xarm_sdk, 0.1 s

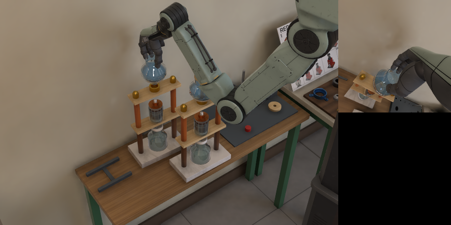R 635 61 468, 0 0 -100, 96 -27 0, 46, tips 20 23 149, 31 88 150, 7 89 150, -14 52 67. Base. Camera -410 994 1509, 53 -51 -68, -71 -71 -2
arm.set_servo_cartesian([634.5, 61.2, 467.5, -179.8, -0.1, 74.6])
arm.set_gripper_position(338)
arm.move_thumb(19.6, 23.3, 148.6)
arm.move_index(31.2, 87.9, 149.8)
arm.move_middle(7.1, 88.5, 149.6)
arm.move_ring(-13.7, 52.2, 66.9)
base.move(0.0, 0.0, 0.0)

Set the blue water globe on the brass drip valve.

arm.set_servo_cartesian([634.2, 61.3, 468.0, -180.0, -0.1, 75.1])
arm.set_gripper_position(227)
arm.move_thumb(22.1, 54.8, 140.3)
arm.move_index(28.4, 71.4, 145.8)
arm.move_middle(7.2, 73.1, 144.5)
arm.move_ring(-13.6, 52.2, 66.8)
